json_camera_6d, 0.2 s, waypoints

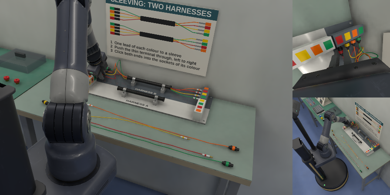R -213 -108 1314, 11 46 88, 33 -85 41, 15. Base. Camera 691, 6 -83 -55
{"arm": {"position": [-0.213, -0.108, 1.314], "rotation": [-0.938, -0.245, 0.246, 0.329, -0.852, 0.406], "gripper": 0.015}, "base": [0.000, 0.000, 0.000]}

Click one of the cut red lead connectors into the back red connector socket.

{"arm": {"position": [-0.218, -0.110, 1.315], "rotation": [-0.938, -0.245, 0.245, 0.329, -0.852, 0.406], "gripper": 0.000}, "base": [0.000, 0.000, 0.000]}
